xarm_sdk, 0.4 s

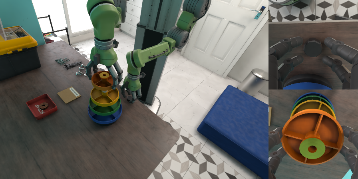R 551 -19 240, 0 0 -100, 0 100 0, 91, tips 18 -55 148, 18 52 147, -18 52 147, -18 -54 147. L 407 53 34, 0 0 -100, 40 92 0, 35, tips 19 26 146, 18 -25 147, -18 -26 146, -18 25 147. Base. Camera 932 227 632, -69 -21 -69, -40 91 12
right.set_servo_cartesian([550.6, -19.4, 239.8, -179.8, -0.1, -180.0])
right.set_gripper_position(613)
right.move_thumb(18.4, -55.1, 147.5)
right.move_index(18.4, 51.9, 147.4)
right.move_middle(-18.4, 52.1, 147.1)
right.move_ring(-18.4, -53.8, 146.8)
left.set_servo_cartesian([406.7, 53.1, 33.7, -180.0, -0.2, 156.5])
left.set_gripper_position(237)
left.move_thumb(18.8, 25.7, 146.5)
left.move_index(18.4, -25.4, 146.9)
left.move_middle(-18.4, -25.6, 146.3)
left.move_ring(-18.4, 25.2, 146.7)
base.move(0.0, 0.0, 0.0)

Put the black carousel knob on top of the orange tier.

right.set_servo_cartesian([550.8, -19.3, 238.8, -180.0, -0.2, -179.9])
right.set_gripper_position(514)
right.move_thumb(17.8, -34.0, 147.5)
right.move_index(19.4, 16.9, 143.4)
right.move_middle(-17.4, 16.0, 143.2)
right.move_ring(-17.4, -14.8, 142.8)
left.set_servo_cartesian([406.3, 53.1, 22.5, -179.9, 0.0, 156.5])
left.set_gripper_position(73)
left.move_thumb(18.8, 13.7, 146.6)
left.move_index(18.4, -12.6, 147.1)
left.move_middle(-18.4, -14.6, 146.4)
left.move_ring(-18.4, 11.7, 146.8)
